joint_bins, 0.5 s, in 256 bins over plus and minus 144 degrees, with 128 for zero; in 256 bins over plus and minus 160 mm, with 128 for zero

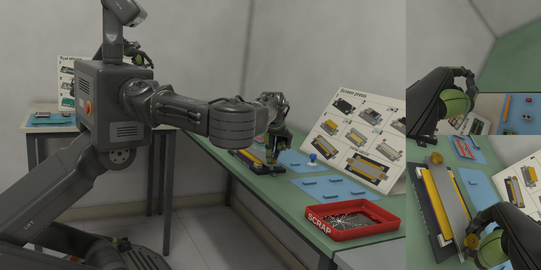R joints 118 85 -116 119 86 -54 8, 429 -336 54, 3 -3 -100, 89 45 1, 22, tips 15 27 124, 24 63 125, 7 66 126, -10 40 66, -21 39 59. L joints 2 69 56 134 62 -108 35, 326 468 231, 31 15 -94, -85 -39 -34, 0, tips 33 -78 94, 29 -110 121, 5 -40 64, -10 -37 59, -22 -38 55. Torso joints 232. Base. Camera -331 -1019 403, 55 78 -28, 83 -55 8

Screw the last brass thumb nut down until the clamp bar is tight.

124 119 131 137 104 105 189 5 131 147 122 126 119 125 127 118 124 128 128 124 129 128 124 128 128 128 128 128 128 128 0 128 128 128 128 128 128 128 128 128 128 128 128 128 128 128 128 128 128 128
